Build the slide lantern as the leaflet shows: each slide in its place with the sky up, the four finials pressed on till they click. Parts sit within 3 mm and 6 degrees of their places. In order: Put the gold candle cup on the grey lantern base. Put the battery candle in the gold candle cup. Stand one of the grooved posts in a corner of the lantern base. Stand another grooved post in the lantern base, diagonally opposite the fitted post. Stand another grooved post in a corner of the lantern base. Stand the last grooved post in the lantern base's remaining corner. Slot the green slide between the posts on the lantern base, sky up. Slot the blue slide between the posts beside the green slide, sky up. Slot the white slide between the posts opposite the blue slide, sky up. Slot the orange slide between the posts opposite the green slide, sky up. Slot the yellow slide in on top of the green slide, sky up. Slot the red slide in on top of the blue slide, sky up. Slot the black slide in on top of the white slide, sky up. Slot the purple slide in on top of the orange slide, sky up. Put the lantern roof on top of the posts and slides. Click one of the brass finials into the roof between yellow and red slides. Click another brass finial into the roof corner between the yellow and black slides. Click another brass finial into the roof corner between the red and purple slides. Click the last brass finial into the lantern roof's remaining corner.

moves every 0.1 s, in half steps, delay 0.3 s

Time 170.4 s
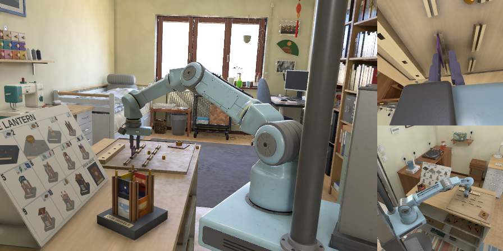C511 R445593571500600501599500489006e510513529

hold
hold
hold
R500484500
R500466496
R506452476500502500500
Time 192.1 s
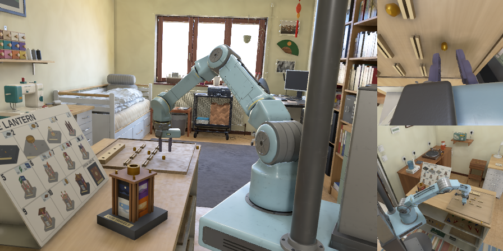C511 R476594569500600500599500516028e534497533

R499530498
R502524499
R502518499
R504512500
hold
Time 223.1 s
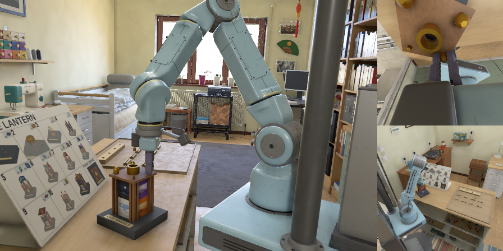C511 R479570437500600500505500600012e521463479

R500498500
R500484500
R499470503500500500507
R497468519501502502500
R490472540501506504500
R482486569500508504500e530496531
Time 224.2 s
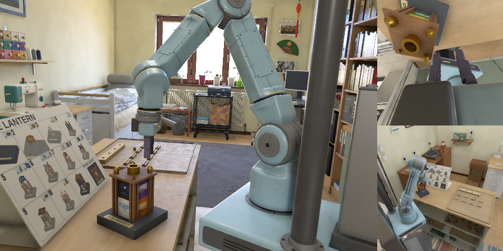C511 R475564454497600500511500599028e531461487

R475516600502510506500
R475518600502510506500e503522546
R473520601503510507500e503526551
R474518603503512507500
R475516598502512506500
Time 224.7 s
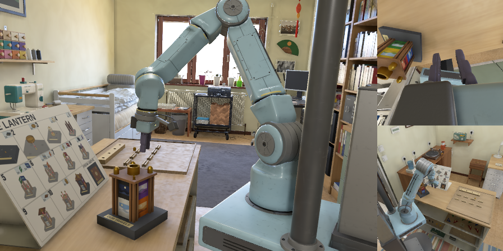C511 R469568479492600501519500598028e533464496

R475518600502510506500
R475518600502510506500
R473518601502510506500
R473518601503510507500
R474518603503510507500e500544548
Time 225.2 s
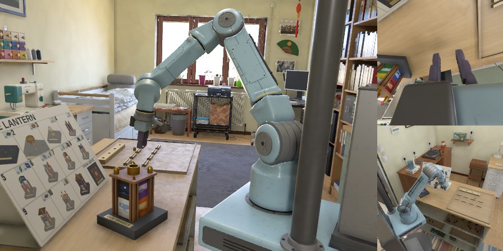C511 R462573507486599504529500596028e533472509

R474518603502510506500
R473518601502510506500
R473518599503510507500
R475518600503512507500
R474518603504512505500
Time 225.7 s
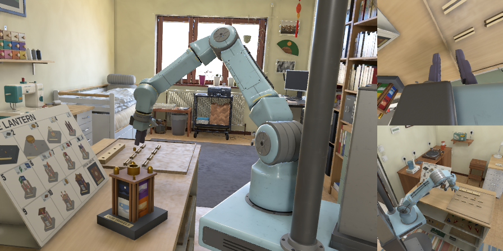C511 R455578535482598507538500593028e532483522

R472518602504510505500
R473518599503510507500
R473518601503510507500e483568533
R475520598504510505500e477572529
R475524594504510505500
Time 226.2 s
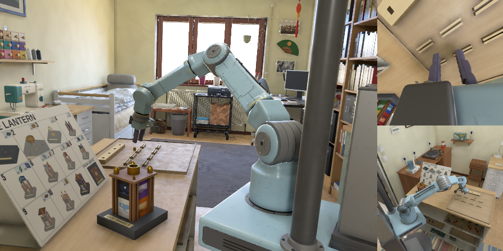C511 R448583563478597512547500588028e529497531

R477526582505510507500
R481526566505510507500
R487524542504508505500
R492520523501506504500
R495512509501504502500
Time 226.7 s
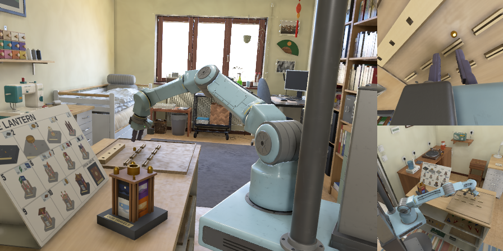C511 R443590589474595517555500584028e522517538

hold
hold
hold
R498514501501500502500
R499528503
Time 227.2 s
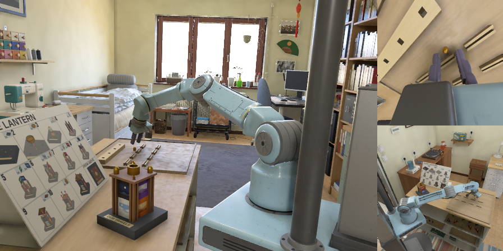C511 R441594595473594520559500581028e519524539

R499532503
R499524503
R501518502
R504514505
hold
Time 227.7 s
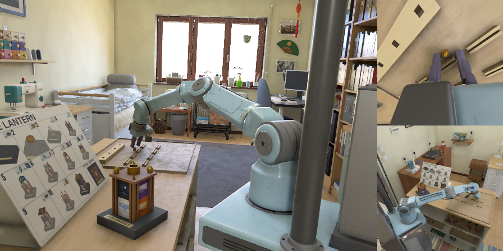C511 R441599596472594520559500581028e518526540

hold
R500498500502500499472
R500500500
hold
hold
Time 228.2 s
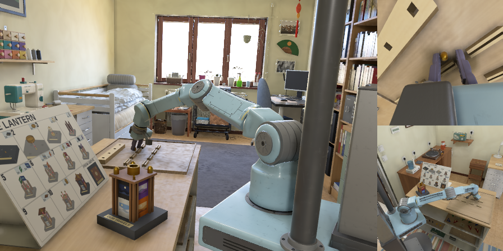C511 R441602596472594520559500581028e518528540

hold
hold
hold
hold
R499484498
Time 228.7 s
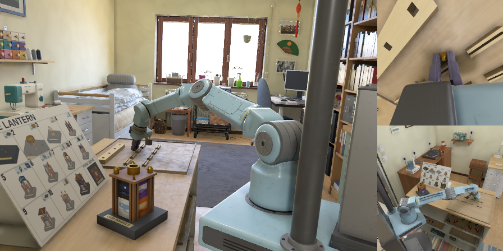C511 R441602596472594521559500581013e518528540

R502466493
R506452472
R511450446500502500500
R515452423e532414483
R518460409498502501500e532416479
R519470402498504501500e523416467
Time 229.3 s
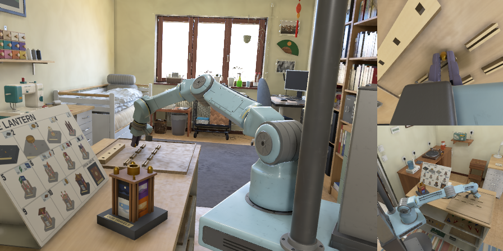C511 R441595594472594521559500581012e520522539

R518474398499504498500e513420458
R518478398499504498500
R518478398
R519478396500502500500
R518480398500504500500
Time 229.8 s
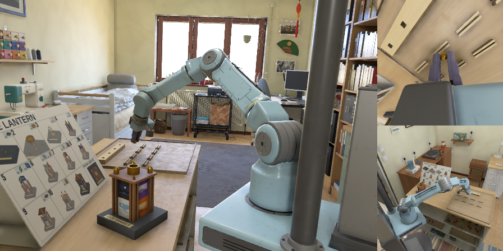C511 R446584567473594522562500579012e527494529

R516480399
R518480398499502498500e500448442
R518478398499504498500e500452442
R517478396
R518478398500502500500
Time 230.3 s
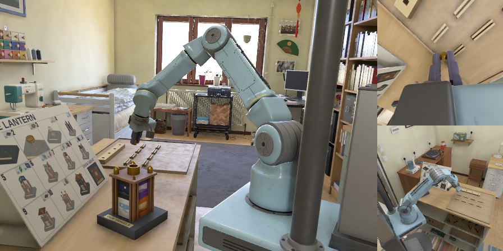C511 R451579539473594523564500577012e526477512

R518480400500504500500
R518480398
R516480399499502498500
R517478401497504499500
R518478398e511474446
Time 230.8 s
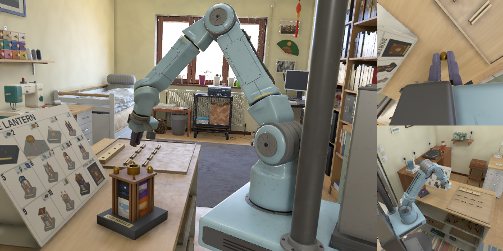C511 R455573513474594523566500575012e526467497

R520480398500502500500e509478447
R518480398500502500500e509480447
R518480398500504500500e508484450
R518478398
R518480398500502500500
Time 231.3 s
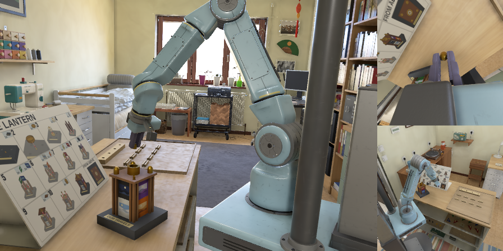C511 R459567485475594524569500573012e528460481

R518480398500504500500
R516480399
R518480398499502498500
R518486400499504498500
R515494403
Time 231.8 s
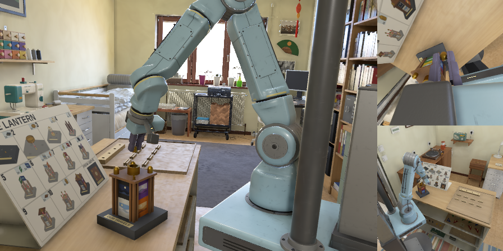C511 R464562457475594525571500570012e530456467

R514506415498502501500
R512516433498502501500
R508522460500502500500
R502522482500502500500
R500516496
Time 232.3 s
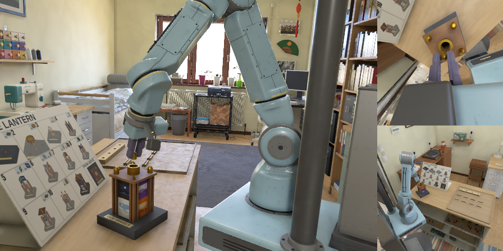C511 R468559431476594525573500568012e527456457

R500508500
hold
hold
hold
R502508499
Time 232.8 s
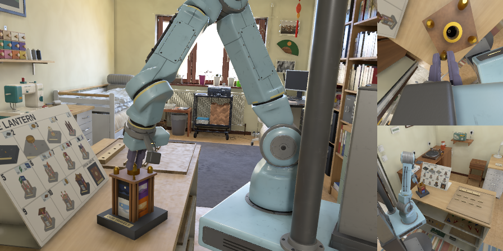C511 R469564425477594525574500567012e522458455

R502516499e484508504
R500520500
R500518500
R500514500
R500514500
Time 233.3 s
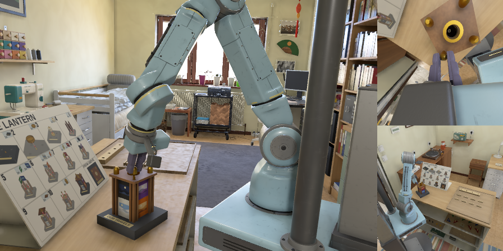C511 R470566425477594525574500567012e520459455

R500512500
R500510500
R500516500
R500518500
hold
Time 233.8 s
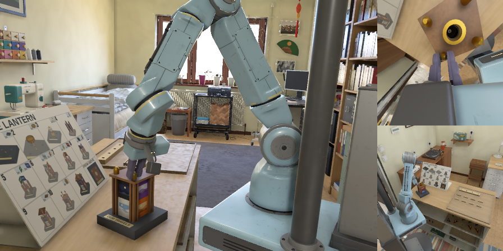C511 R469569425476594526574500567012e517461455

hold
hold
R501504502
R501498502
R500496500
hold
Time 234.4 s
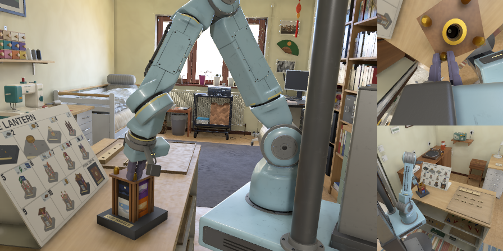C511 R470570425476594526574500567012e516461454

hold
hold
R500500500
R500504500500500500510
R500504500500500500508
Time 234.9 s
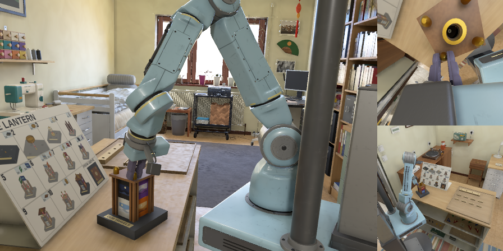C511 R470569425477594525574500567012e517461455

hold
hold
R500498500
R500486500
R499470498500500500540
R500450500500500500540
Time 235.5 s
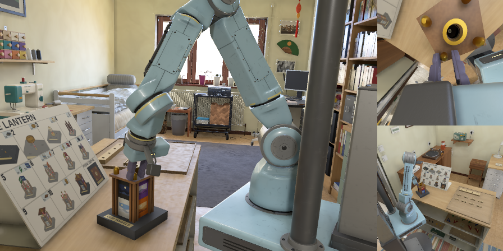C511 R470570425477594525574500567021e516461455

R503436501500500500540
R512422504500500500540
R526416507500500500529
R545424515
R559444519
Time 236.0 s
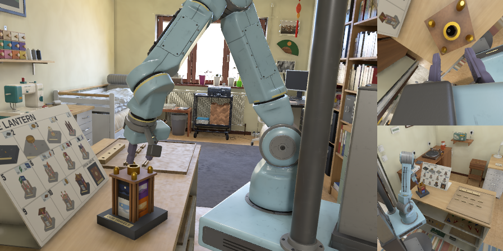C511 R470558425477594525574500567050e525457455

R561464519
R556482516
R540494514
R528498510
R513500506
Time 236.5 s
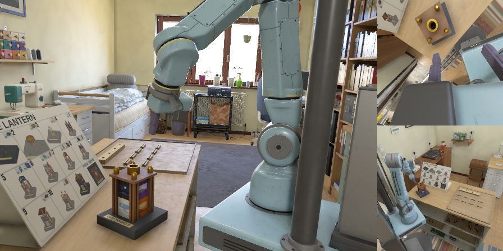C511 R483542429476594525574501568072e553449451

hold
R500500500
hold
hold
hold
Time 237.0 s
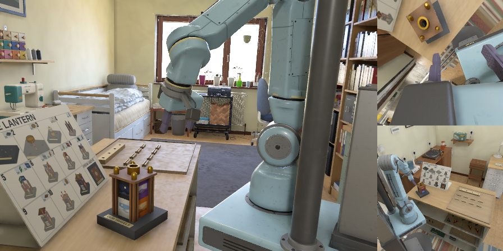C511 R488541431476594525574500567072e563448447

hold
hold
hold
hold
hold
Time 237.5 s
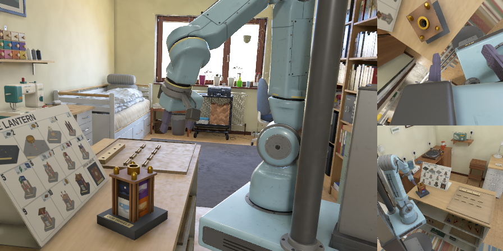C511 R488541431476594525574500567072e563448447

hold
hold
hold
hold
hold
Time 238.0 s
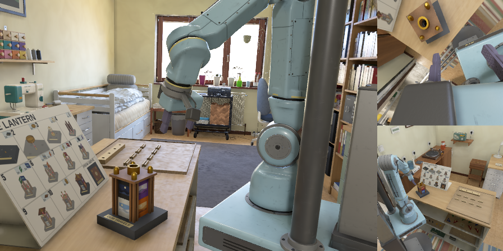C511 R488541431476594525574500567072e563448447

done
